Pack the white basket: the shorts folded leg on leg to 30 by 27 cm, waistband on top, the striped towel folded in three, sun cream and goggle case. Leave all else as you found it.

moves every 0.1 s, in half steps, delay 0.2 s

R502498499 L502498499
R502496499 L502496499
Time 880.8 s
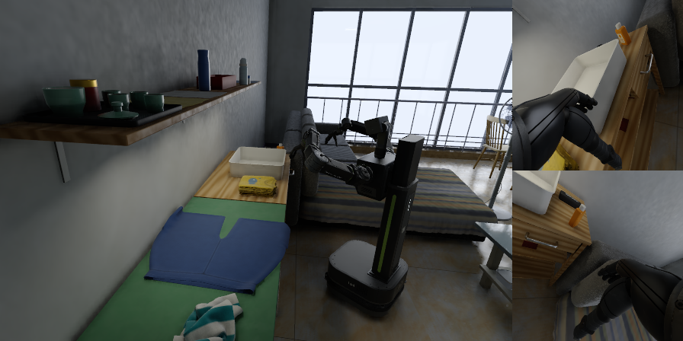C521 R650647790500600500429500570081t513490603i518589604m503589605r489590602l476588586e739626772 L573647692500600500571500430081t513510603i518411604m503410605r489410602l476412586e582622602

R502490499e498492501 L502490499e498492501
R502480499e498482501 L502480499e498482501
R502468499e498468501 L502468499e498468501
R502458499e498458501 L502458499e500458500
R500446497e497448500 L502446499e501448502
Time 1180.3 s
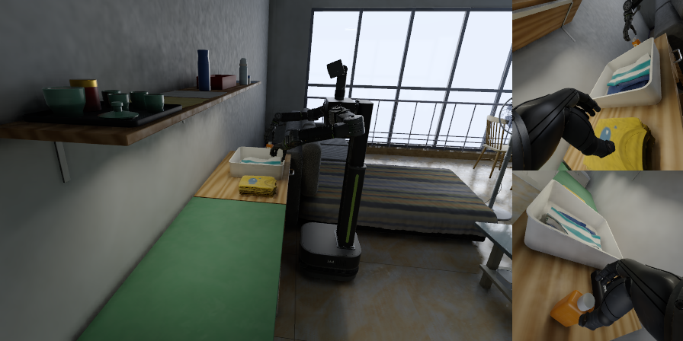C521 R532649824496600495434493425060t512503604i518575605m503576605r489576602l477577591e621600846 L535628639485597520557525422053t512493604i518428605m503428605r489429602l476426591e623572595

R502554499
R502546499
R503534500503500500500
R503522500
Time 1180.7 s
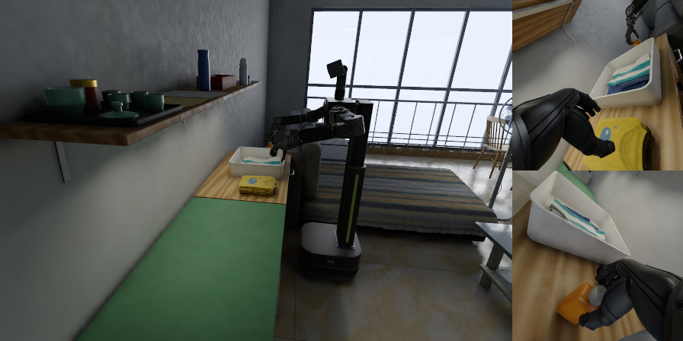C521 R532659824496600495434494425060t512503604i518575605m503576605r489576602l477577591e620603844 L535628639485597520557525422053t512493604i518428605m503428605r489429602l476426591e623572595

R503510500
hold
hold
hold
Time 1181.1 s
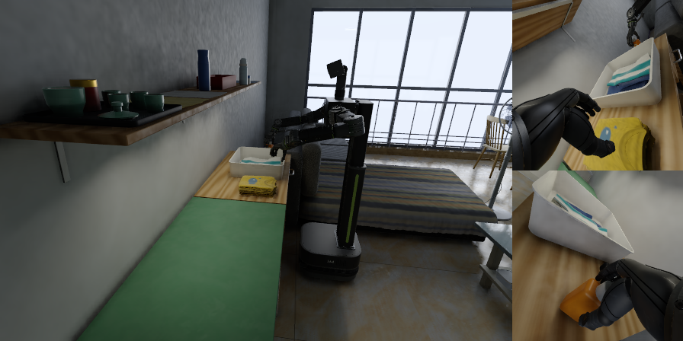C521 R532663824496600497434495425060t512503604i518575605m503576605r489576602l477577591e619605843 L535628639485597520557525422053t512493604i518428605m503428605r489429602l476426591e623572595

Rt500505500i500493500m500495500r500496500l500495501
R501498502
Rt500505500i500494500m500495500r500495500l500495500
Rt500504500i500494500m500495500r500495500l500496500
Rt500504500i500495500m500495500r500495500l500496500
Rt500504500i500495500m500495500r500495500l500495500
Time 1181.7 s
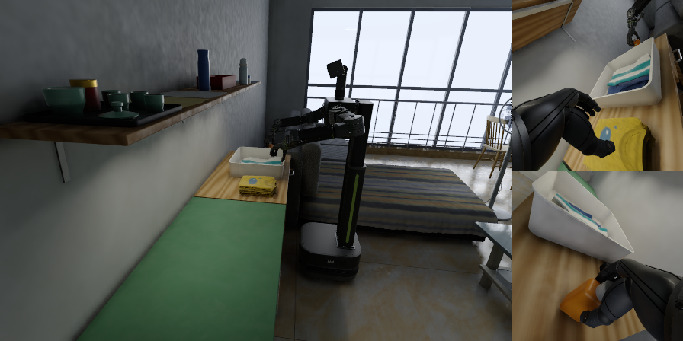C521 R532663824496600497434495425050t512507605i518569605m503571605r489572602l477572592e619605843 L535628639485597520557525422053t512493604i518428605m503428605r489429602l476426591e623572595

Rt500504500i500495500m500495500r500495500l500496500
R503500500t500504500m500495500r500495500l500496500
Rt500504500i500496500m500495500r500495500l500495500
Rt500504500i500496500m500495500r500494500
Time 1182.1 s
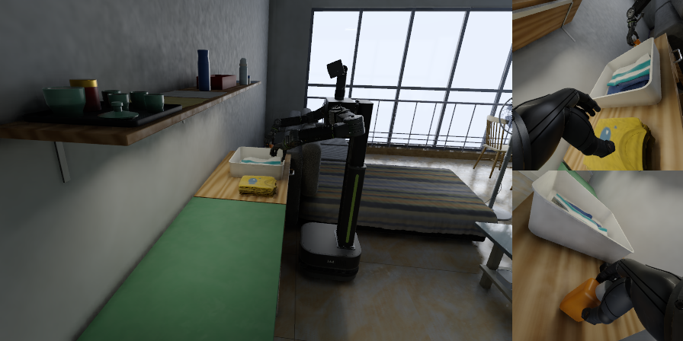C521 R532663825496600497434495425040t512512605i518563605m503565605r489566602l477566592e619605843 L535628639485597520557525422053t512493604i518428605m503428605r489429602l476426591e623572595

Rt500504500i500501500m500494500r500494500l500496500
Rt500501500m500494500r500494500l500495500
Rt500503500i500499500m500499500r500495500l500495500
Rt500508499i500496500m500499499r500498499
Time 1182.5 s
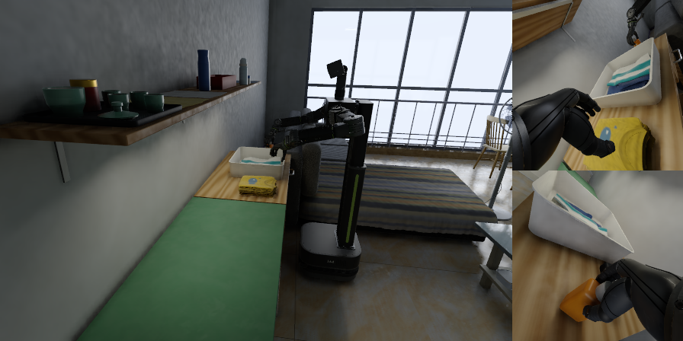C521 R532663824496600497434495425032t512515605i518560605m503559606r489559603l477561592e619605843 L535628639485597520557525422053t512493604i518428605m503428605r489429602l476426591e623572595

Rt500514497i500493499m500499498r500498499
hold
Rt500513498i500494499m501496499r501498499l500498500
Ri500493499
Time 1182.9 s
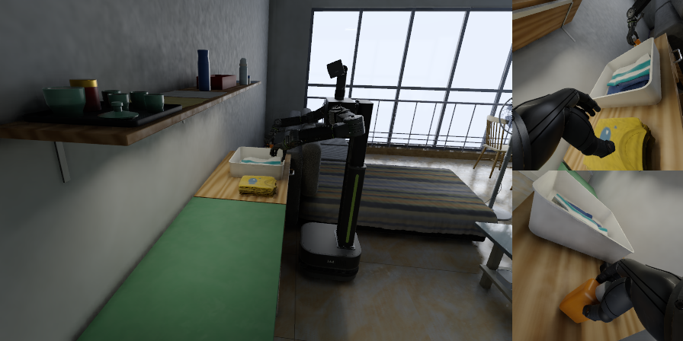C521 R532663825496600497434495425030t513516605i518559605m503559605r489558602l477556592e619605843 L535628639485597520557525422053t512493604i518428605m503428605r489429602l476426591e623572595

hold
Rm500496499r500499500
hold
hold
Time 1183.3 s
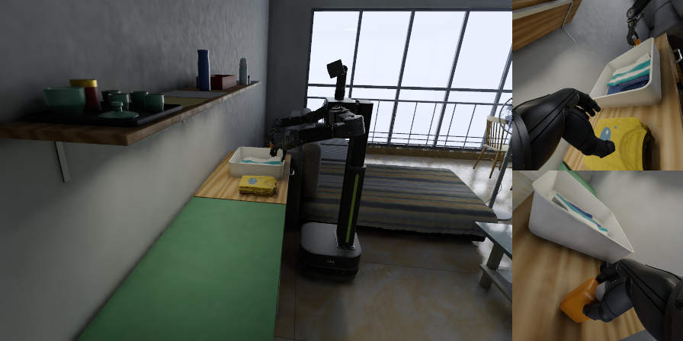C521 R532663825496600497434495425030t513516605i518559605m504559605r490558602l477555592e619605843 L535628639485597520557525422053t512493604i518428605m503428605r489429602l476426591e623572595

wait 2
R503486500t500518496i499491498m500495499r500497499
R503470500500498500500t500522494i499489497m500494498
R503448500t500523494i499487497m500492498l500499500
R502430499l500498500
R502416496
R500406490
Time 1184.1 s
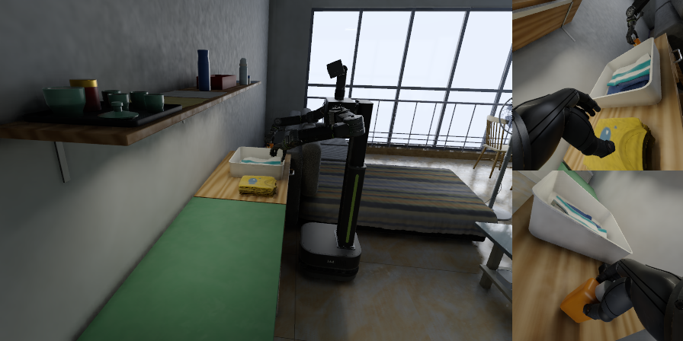C521 R532661825497600497434495425029t513517605i517559605m503558605r489558602l477555592e620604844 L535629639485597520557525422053t512493604i518428605m503428605r489429602l476426591e623572595

R498400478e498462514
R493396465500502500500
R489400447500504500500
R486408434
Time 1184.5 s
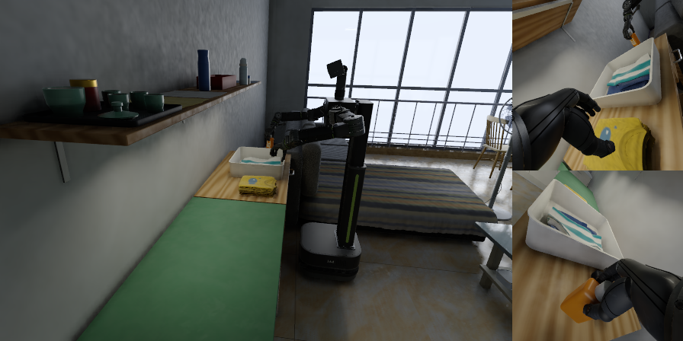C521 R532646823496600497435495424029t513517605i517558606m503558606r489558602l477553592e621599846 L535628639485597520557525422053t512493604i518428605m503428605r489429602l476426591e623572595

R486430427497506500500
R483450424497506500500
R481470421498506501500
R480482419500506500500
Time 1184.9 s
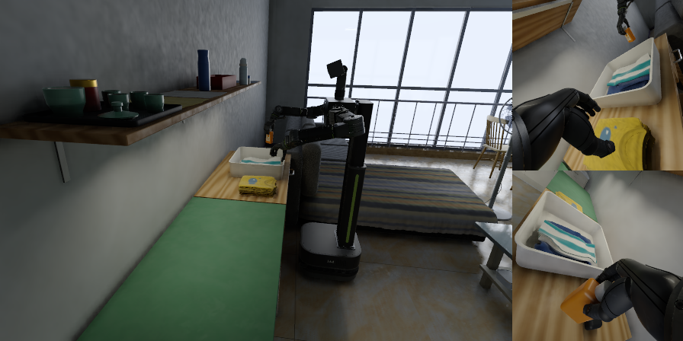C521 R530633816496600497433496426029t513517605i517558606m503558606r489558602l477553592e618595847 L535628639485597520557525422053t512493604i518428605m503428605r489429602l476426591e623572595

R478490413500506500500
R475492410500506500500t499523493
R474494406498508501500
R472494403498508501500
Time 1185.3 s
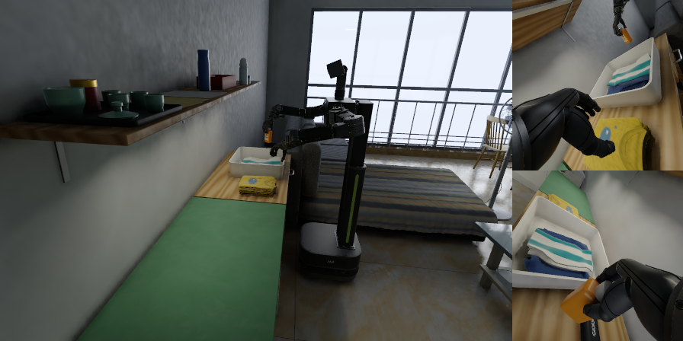C521 R527629802497600497431495428029t513517605i517558606m503558606r489558602l477553592e612596844 L535628639485597520557525422053t512493604i518428605m503428605r489429602l476426591e623572595

R470494401498508501500
R468494398500508500500e437512455
R467494396501508502500e434508452
R468494395500510503500
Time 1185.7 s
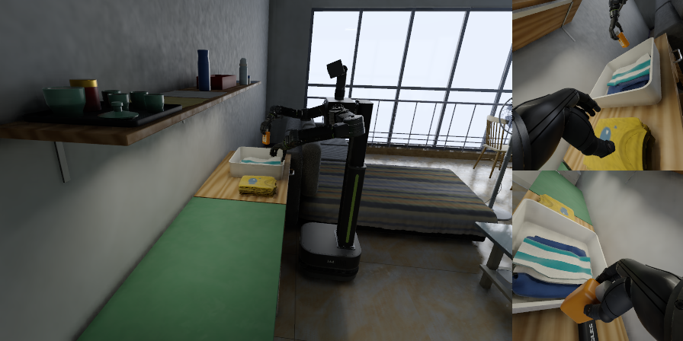C521 R522628787497600496428495431029t512517604i517558606m503558606r489558602l477553592e604599839 L535629639485597520557525422053t512493604i518428605m503428605r489429602l476426591e623572595

R467494394500510503500
R467494396498510501500
R467496396498510501500
R466496399498510501500
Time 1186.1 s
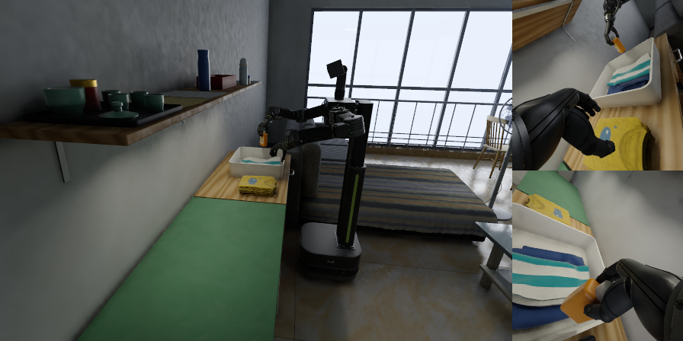C521 R516628771496600497424495435029t512517604i517558606m503558606r489558602l477553592e594601831 L535629639485597520557525422053t512493604i518428605m503428605r489429602l476426591e623572595

R468498398501510502500
R468498401501510502500
R467498396500510500500
R466498395498510501500
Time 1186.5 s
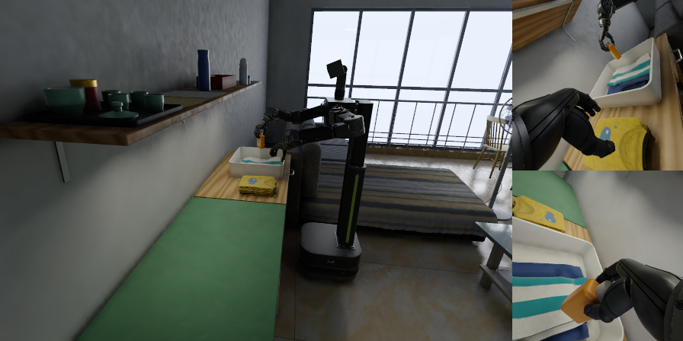C521 R511628757496600497421495438029t512517604i517558606m503558606r489558602l477553592e584602820 L535629639485597520557525422053t512493604i518428605m503428605r489429602l476426591e623572595

R465500390498512501500
R463502392500512503500
R463502392500512503500
R464504393500512503500
